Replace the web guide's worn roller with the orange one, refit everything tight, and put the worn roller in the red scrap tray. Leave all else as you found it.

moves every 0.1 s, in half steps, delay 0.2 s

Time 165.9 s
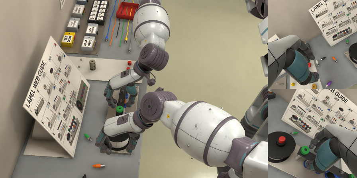C542 R490775542500600500400500508038t521528653i534588655m509586654e527699653 L492747463500600500600500492044t521474653i530410655m506410654e602678381

R492502433i500501500m500501500e477508436
R512500433t513506501
R545498449t517515500
R568502482e500512487
R556502529t500502500e509502527
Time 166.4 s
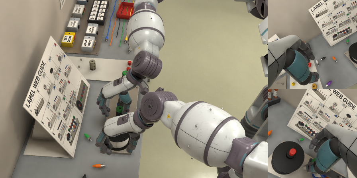C542 R487775529500600500400500508042t520525654i533587655m509587654e522699642 L492747463500600500600500492044t521474653i530410655m506410654e602678381

R529498564t497499500e518492558
R511502586t497498500e526492574
R492500575m498487497e525490565
R452502544t499499500i498491499m500492498e513488536
R431500504i499492499m500499500e497490495
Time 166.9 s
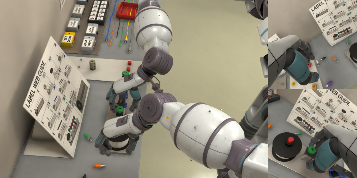C542 R495775538499600500400499508044t522529653i536596656m509590655e525700649 L492747462500600500600500492044t521474653i530410655m506410654e603678381

R445500464i500499500e484496462 L498502496
R476502440m500502501e478506444
R492500430e477508436
R511500435t514506501e482510439
R544500451t516514500e489512456
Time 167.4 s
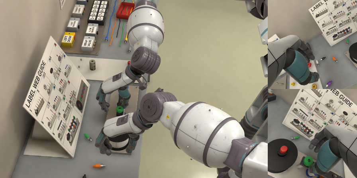C542 R485775535501600500400501508047t508520652i534587655m509587654e524698648 L492747463500600500600500492044t521474653i530410655m506410654e602678381

R569502483e500512487
R559502529t500502500e510508529
R527498565t497499500e520494559
R510502584e526490574
R491502572m498487497
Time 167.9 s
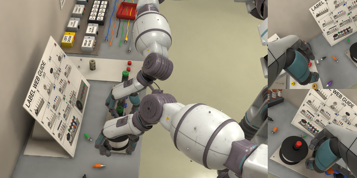C542 R495774530499600499400499508043t524530653i534587655m511598657e523701641 L492747462500600501600500492044t521474653i530410655m506410654e602678381

R452502544i497491499m499492498
R431498504i498492499m500499500e497490498
R443498465i500498499e483492464
R473502440i500501500e476500443
R493502431m500501500e477508436
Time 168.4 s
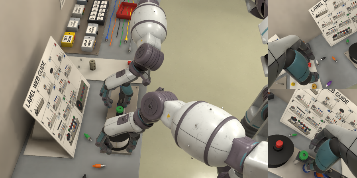C542 R486775541500600500400500509038t521528653i533587655m509586654e527698653 L492747463500600500600500492044t521474653i530410655m506410654e602678381

R512498433t513506501e482510439
R545498449t516515501e489512456
R568502485e500512487
R558504530t500502500e510508529
R527498565t497498500e520496559
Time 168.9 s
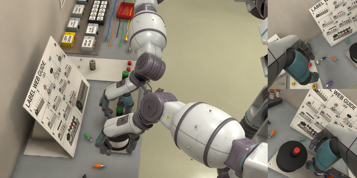C542 R491775527500600500400500508038t524529653i533588655m509588655e522699639 L492747462500600500600500492044t521474653i530410655m506410654e603678381

R510502584e526490574
R506502573m498487497e525492565
R506502543i498491499m499493498
Ri499490499m500499500
R501498498i499494499
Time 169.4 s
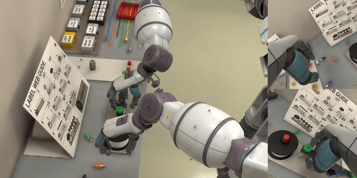C542 R496775541500600499400500508041t522528653i534592655m509587654e526699652 L492747463500600500600500492044t521474653i530410655m506410654e602678381

Rm501502501
R484500498i500495499
R447500499
R427498488e491490483
R445498467i500502501e483492464
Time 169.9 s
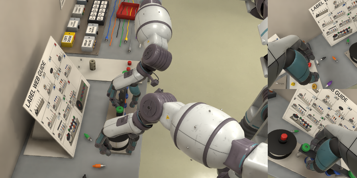C542 R494775542500600500400500509038t522528654i533585654m509588655e527699654 L492747463500600500600500492044t521474653i530410655m506410654e602678381

R476500443i500503501e479500445
R493502431e478508437
R509500433t511508500i500502500
R544502451t513515500
R570502486t505508499e499512489
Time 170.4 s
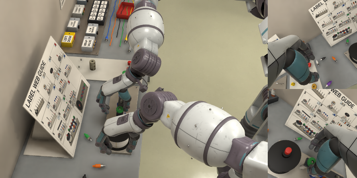C542 R486775531501600500400501508049t516518654i533587655m509588655e523698644 L492747463500600500600500492044t521474653i530410655m506410654e602678381

R556500532t500501500e509502527
R527498565e520492559
R511502583t498498500m498494498e526490574
R491502572m497487497
R452502544t499499500i498490499m499492498
